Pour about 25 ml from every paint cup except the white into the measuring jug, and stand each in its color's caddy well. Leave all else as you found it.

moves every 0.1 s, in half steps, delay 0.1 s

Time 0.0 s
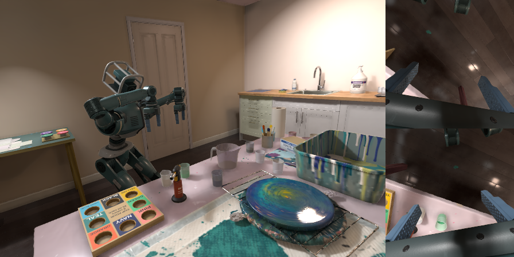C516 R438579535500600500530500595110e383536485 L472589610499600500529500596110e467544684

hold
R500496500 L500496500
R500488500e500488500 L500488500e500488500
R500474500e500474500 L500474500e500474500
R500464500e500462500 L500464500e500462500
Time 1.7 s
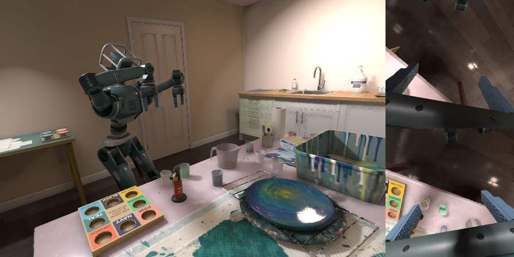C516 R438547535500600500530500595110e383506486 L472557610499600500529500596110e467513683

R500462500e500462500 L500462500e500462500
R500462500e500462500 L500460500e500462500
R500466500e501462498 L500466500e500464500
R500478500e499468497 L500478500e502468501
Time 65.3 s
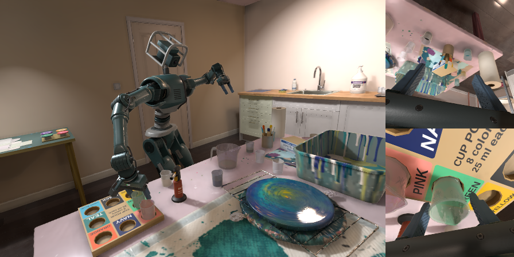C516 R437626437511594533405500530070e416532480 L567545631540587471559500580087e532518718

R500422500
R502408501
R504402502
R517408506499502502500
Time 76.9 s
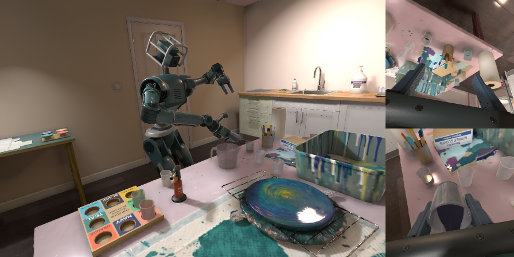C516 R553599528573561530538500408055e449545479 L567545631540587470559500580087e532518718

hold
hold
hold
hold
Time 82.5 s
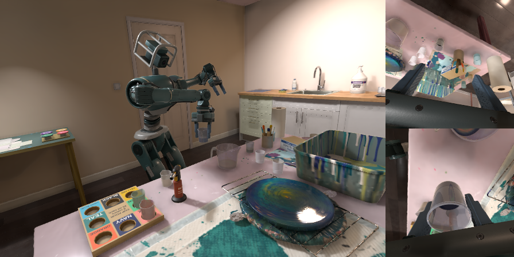C516 R507586499493598484590500456055e447523471 L550545619540587470560500580087e516518706

R475498468500536500500
R466498460500548500500
R460498453500556500500
R458498449500562500500
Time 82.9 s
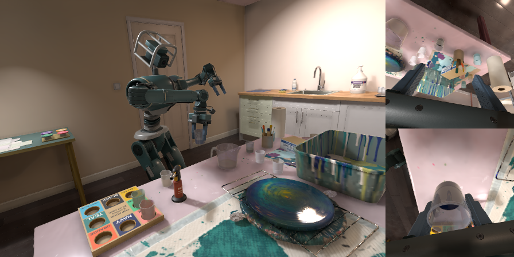C516 R500585490488599488571500429055e438524468 L550545619540587470560500580087e516518706

R457498446499564502500
R457498446499564502500
R457498446500562500500
R456498448500562500500
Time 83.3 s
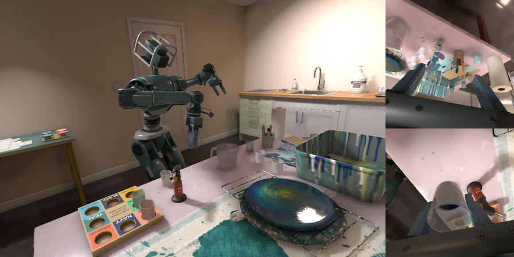C516 R491585479484599495530500405055e427525466 L550545619540587470560500580087e516518706

R458498447500564500500
R458498447499564502500
R458500447499562502500
R458500447498562499500
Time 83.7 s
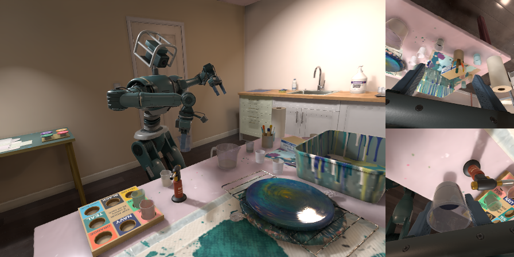C516 R482585468483598503483500402055e417526466 L550545619540587470560500580087e516518706

R458500447498564499500
R458498447500564500500
R460500448500564500500
R461500446500564500500
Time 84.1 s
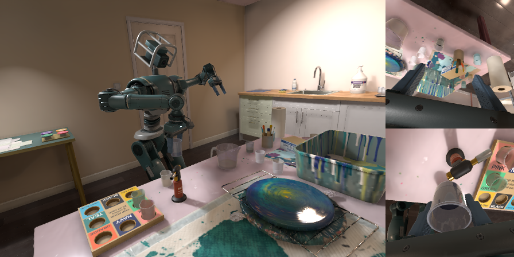C516 R473585456486599511439500421055e407527467 L550545619540587470560500580087e516518706

R461500446500562500500
R461500446500562500500
R461500446499564502500
R461500446499564502500
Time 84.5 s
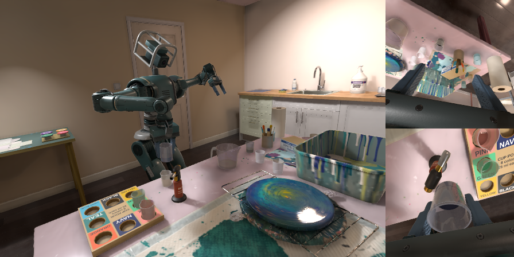C516 R464585445493598516409500458055e401527468 L550545619540587470560500580087e516518706

R461502446500562500500
R463508447498562499500
R464516450498564499500
R466526451500564500500
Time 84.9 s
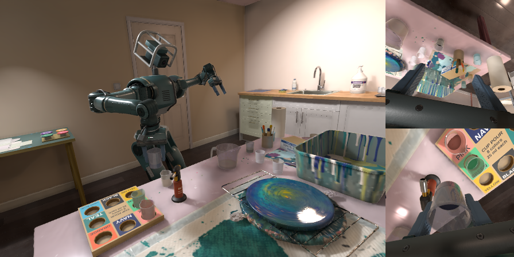C516 R456587433501599517400500505055e396528470 L550545619540587470560500580087e516518706

R467532453500562500500
R468538454500562500500
R468540454500564500500
R468542454500564500500
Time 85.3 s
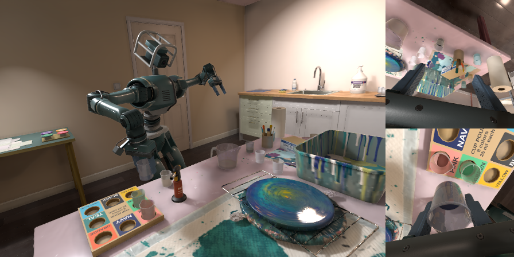C516 R449595423509598515413500550055e395528470 L550545619540587470560500580087e516518706

R468542454499564502500
R468542454499564502500
R468542454498562499500
R469540452498562499500
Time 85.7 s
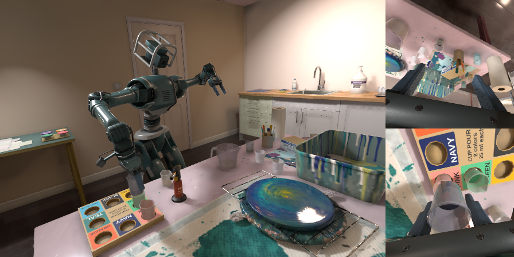C516 R442604413515598509446500584055e396529470 L550545619540587470560500580087e516518706

R470538455500560500500
R474534461500552500500
R479528470500542500500
R483518479499528502500e516502494
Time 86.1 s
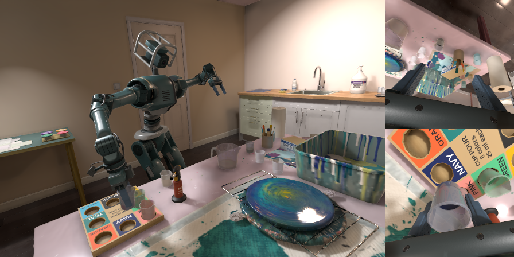C516 R436611405517598503483500599055e400531469 L550545619540587470560500580087e516518706

R491510487499518502500e511500496
R496504494e504500497
R498502499500502500500e501502498
Re500498500
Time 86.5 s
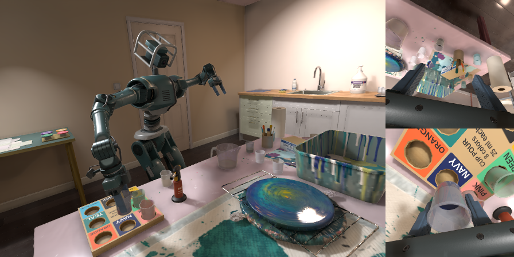C516 R435613403517599501491500600055e402531468 L550545619540587470560500580087e516518706

hold
hold
R500506500
R500512500
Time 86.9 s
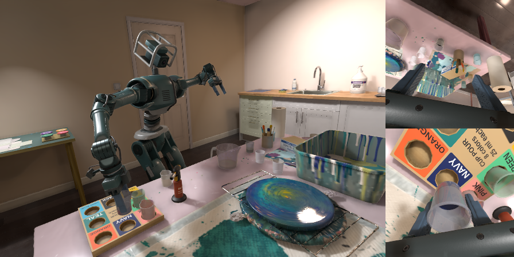C516 R434613403517599501491500600055e402531468 L550545619540587470560500580087e516517706

R501522498
R501532498
R501540498
R501542498501500498500
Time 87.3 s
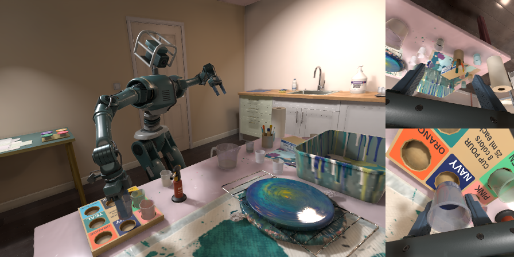C516 R435620403517599501491500600055e406534468 L550545619540587470560500580087e516517706

R500540500
R500536500
R500530500
R500526500
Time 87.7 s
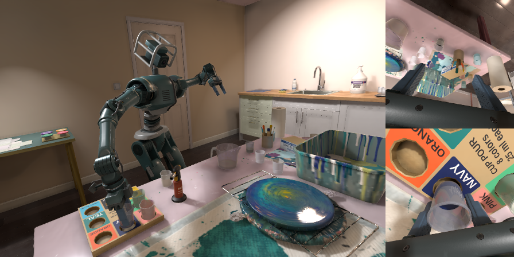C516 R435627403518598502491500600055e411540468 L550545619540587470560500580087e516517706

R499522502
R499518502
R500512500
R500508500
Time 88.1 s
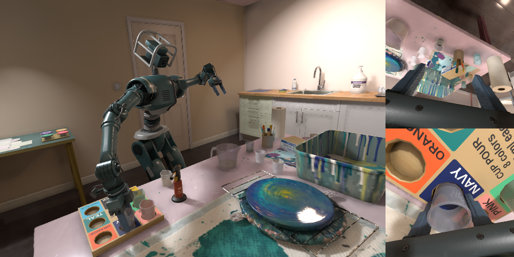C516 R435631403518598501491500600055e414543468 L550545619540587470560500580087e516517706

hold
hold
hold
R500502500502500501515
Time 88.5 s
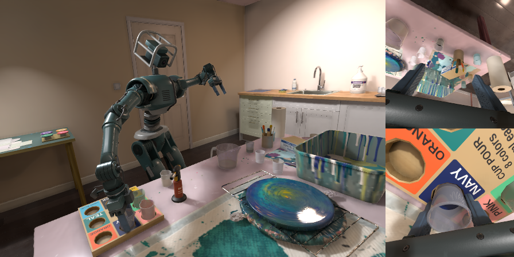C516 R435632403518598502491500600055e414543468 L550545619540587470560500580087e516517706

hold
hold
hold
R500496500
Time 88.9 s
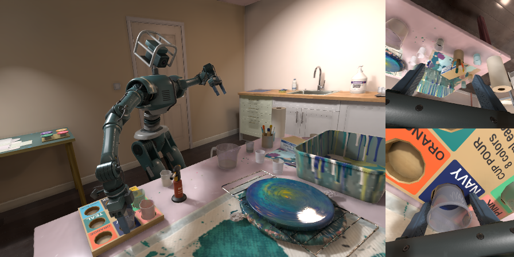C516 R435632403517598502491499600070e415544468 L550545619540587470560500580087e516517706

R500488500
R498474499
R500458500
R502440501
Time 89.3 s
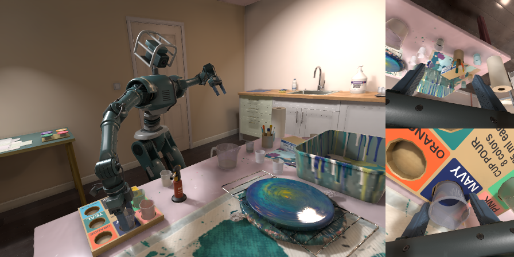C516 R435627403517598502491499600070e411539467 L550545619540587470560500580087e516517706

R504424506500498500500
R509418518501490498500
R520420534502482496500
R532428555503472495503
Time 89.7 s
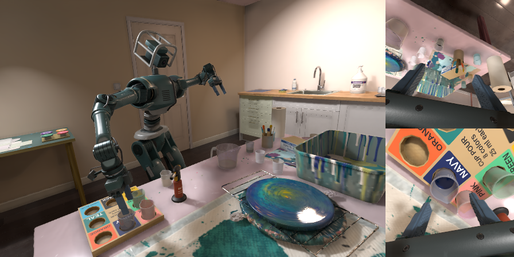C516 R437610407518598504484499599070e399530469 L550545619540587470560500580087e516517706

R542438575503464493500
R551448590504456491503
R555454599507450490500e466502517
R558456602508448488500e477506511
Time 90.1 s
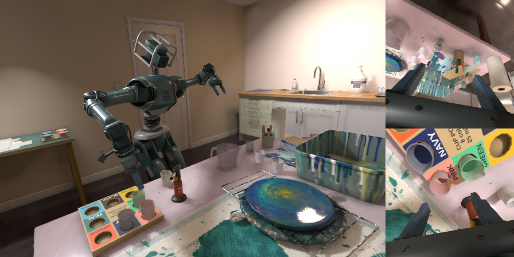C516 R447598425522597513454499589075e388528473 L550545619540587470560500580087e516518706

R559458605508448488500e488504507
R558458607509448491504e499498502
R556456606510448493500e511498496
R556456606510448493500e521498492
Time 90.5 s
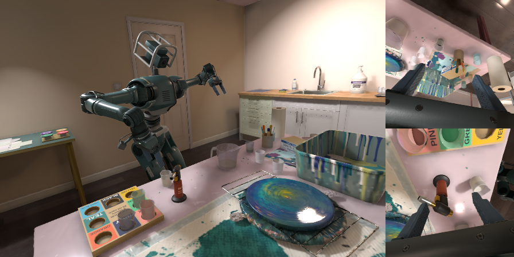C516 R460589447521594526424499565079e386528474 L550545619540587470560500580087e516518706

R556458606511448494500e528498487
R554458605513448495503
R553456604513448495500
R552456602512448497500
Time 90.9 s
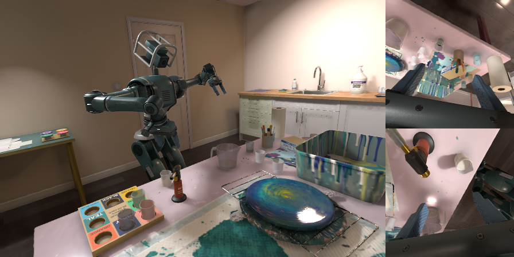C516 R471579469512591540405498532082e394528471 L550545619540587470560500580087e516518706

R549458598512450497500
R543464587511456496503
R535470572510464498500e556486489
R526478552507474499500e545486494
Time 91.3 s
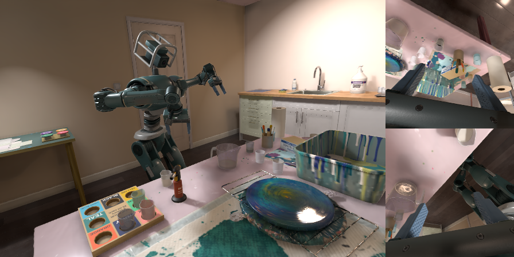C516 R481571488498588548400499499085e407526467 L550545619540587470560500580087e516517706

R516486532504484500500e528488498
R508492515503492499500e514498498
R505496504
hold
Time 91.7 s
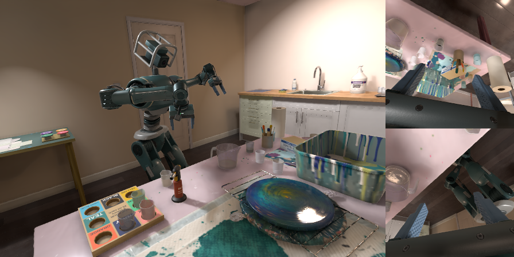C516 R483569493495587549400499491085e411524467 L550545619540587470560500580087e516518706

hold
hold
B504502506
B511506517
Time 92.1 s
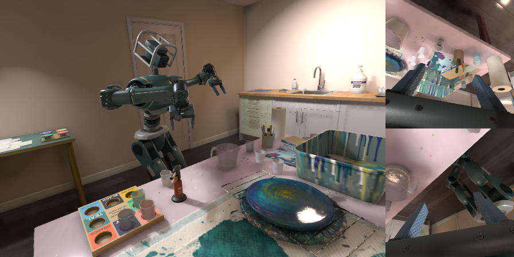C516 R484569493495587550400500490085e413524466 L550544619540587470560500580087e516518707

B519511529
B526515540
B532519551
B537522560
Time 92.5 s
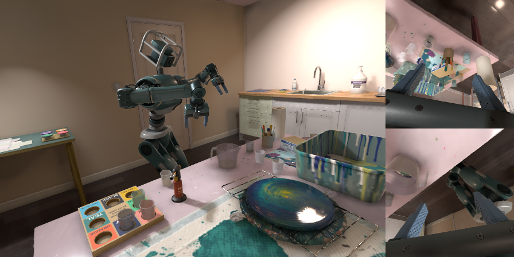C516 R508569501489587549402500479085e440524467 L559544635543587475550500586087e515518718

B541525567
B544528572
R499500502 B546530576
B547530578
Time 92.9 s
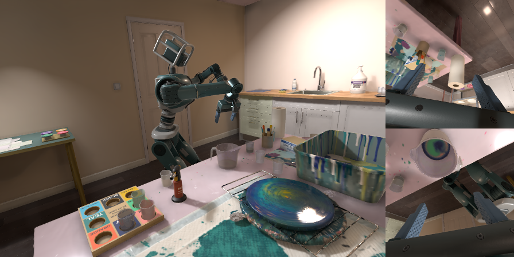C516 R549569525479587545409499459085e490524477 L571545666548587485531500595087e510518738

B547530578
B546529576
B544527571
B540525565
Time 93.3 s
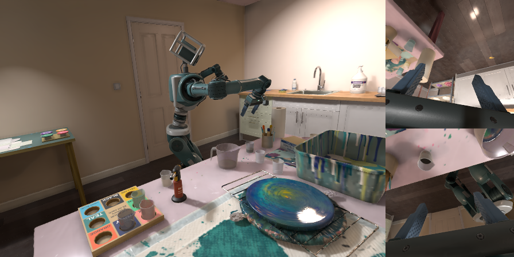C516 R587569559469587539421499439085e540524498 L576545701550587496508500600087e500518757

B535522558
B530518549
B524514538
B517509527
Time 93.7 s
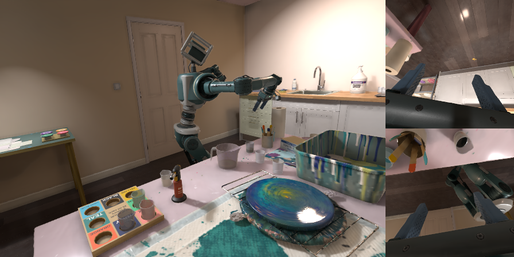C516 R607569586464587534431499428085e569524519 L575545725550587503493500600087e491518769

B509505515
B504502505
B507500502
B516500505
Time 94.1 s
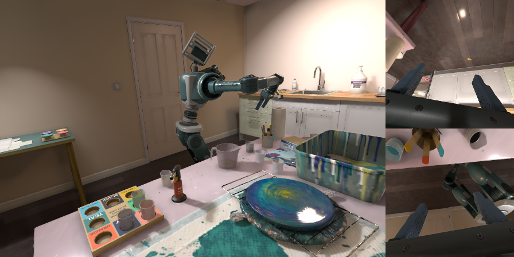C516 R610569591463587533433500426085e575524523 L574544729550587505491500600087e490518771

B527501510
B536503514
B544504516
B551504518
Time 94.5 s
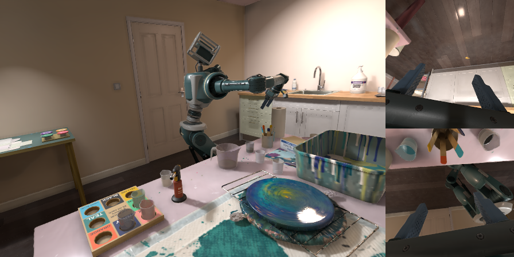C516 R625569601462587532435500424085e592524532 L584544738550587507487500599087e498518776

B557504521
B562504523
B566505524
B568505525
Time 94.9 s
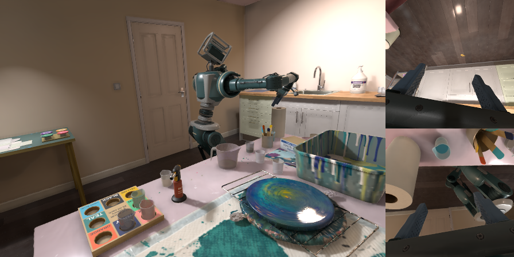C516 R651569621460587529441500419085e623524550 L601545754549587510480500598087e513518787

B569505526
B569505526
B568505525
B566505524
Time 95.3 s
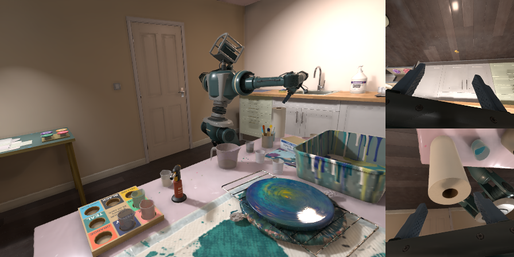C516 R679569645457587526447499415085e656524572 L619545775548587514473500596087e528518800

B562505522
B557504521
B551504519
B544503516
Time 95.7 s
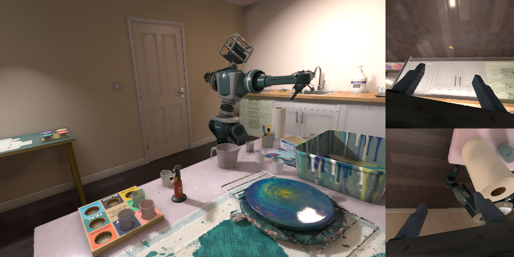C516 R701569668456587523453499412085e683524593 L632545793547587517467500594087e541518813

B536502513
B527502510
B518501507
B508500503
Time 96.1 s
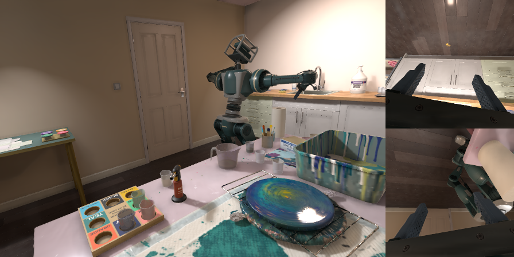C516 R711569679455587522456499410085e696524604 L639545802546587518464500593087e546518819

hold
hold
hold
hold
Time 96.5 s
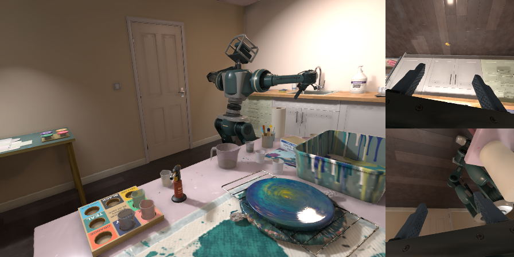C516 R711569679455587522456500410085e696524604 L639545802546587518464500593087e547518819

hold
hold
R502502492500504500500
R504506482498512499500
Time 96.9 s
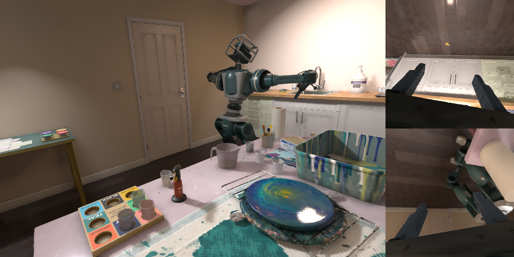C516 R712569679455587522455499411085e696525604 L639545802546587518464500593087e547518819

R508514464497522496500
R512520446497532496500
R518528424495546496500
R524534407494556495500
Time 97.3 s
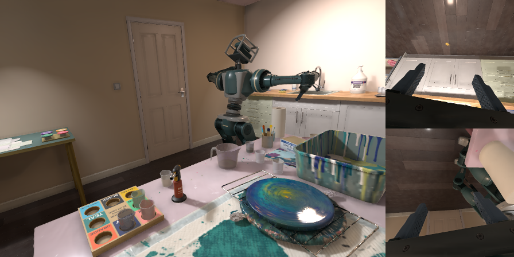C516 R714574668464588530435499424085e686527594 L639545802546587518464500593087e547518819

R524538397492562494500
R527538391492564494500
R528538389491564496500e411512454
R528538389491564496500e421512465
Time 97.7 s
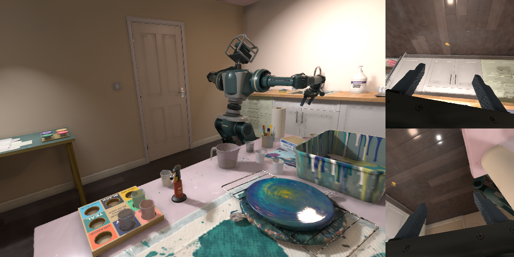C516 R720582644484591537407498463085e667529582 L639545802546587518464500593087e547518819

R526538388490564498500e429508473
R525540386491564500500e439502480
R527540387491566500500e451498486
R527540387489566499500e460496490
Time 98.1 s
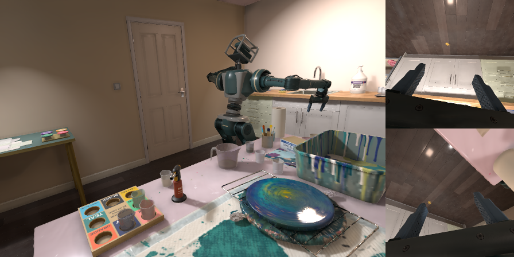C516 R725590620502594535401498511085e654530577 L639545802546587518464500593087e547518819

R525538386488564501500e468500494
R523538385490564502500e482498496
R524538383491564505500e494500499
R522538382491564505500e506504501
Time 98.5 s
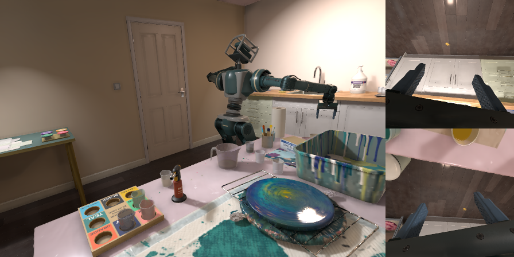C516 R730599595514596524417498556085e649530576 L639545802546587518464500593087e547518819

R523538385493564506500e516500503
R520540386492564507500e526502506
R519538394493560506500
R517538408495552506500
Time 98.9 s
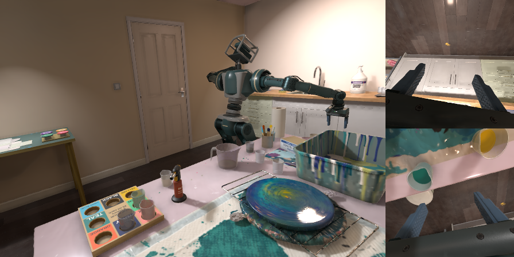C516 R734607570518598511452499588085e654531577 L639545802546587518464500593087e547518819

R513534429496540505500
R511530448496530503500
R506522469497518501500
R502514486497508501500
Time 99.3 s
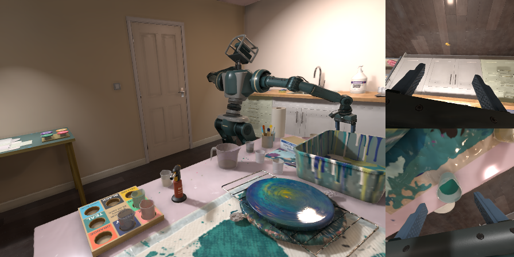C516 R736614558517598505474500597085e661532579 L639545802546587518464500593087e547518819

R500508496
hold
hold
hold
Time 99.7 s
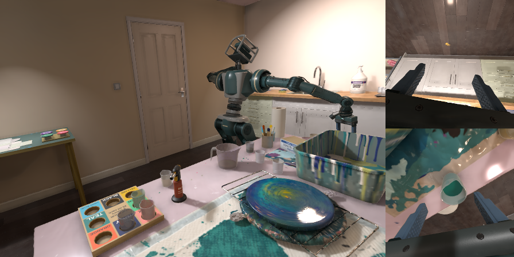C516 R736615558517599504475500597085e662532580 L639545802546587518464500593087e547518819

R500500500500494500500
R499500502500488500500
R501498503499476502500
R501498503499462502500
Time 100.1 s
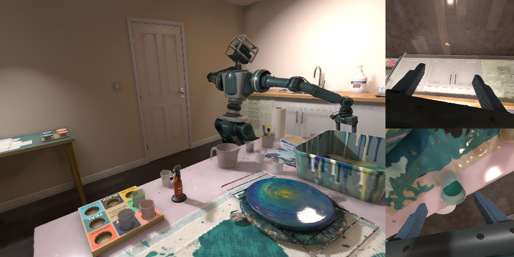C516 R736614558516599505466500594085e663532580 L639545802546587518464500593087e547518819

R500498504499448502500e511510505
R500496504496438503500
R500496504496430503500
R501496503496424503500
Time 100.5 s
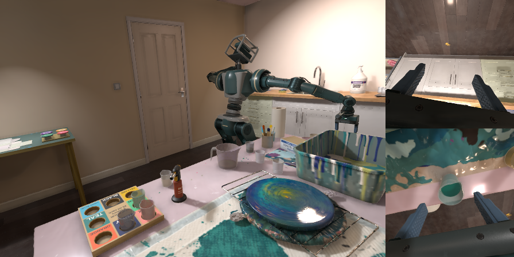C516 R736614559510599510429501570085e666533581 L639545802546587518464500593087e547518819

R501496503496424503500e525504512
R501496503495424502500
R501496503495424502500
R500498500495424502500
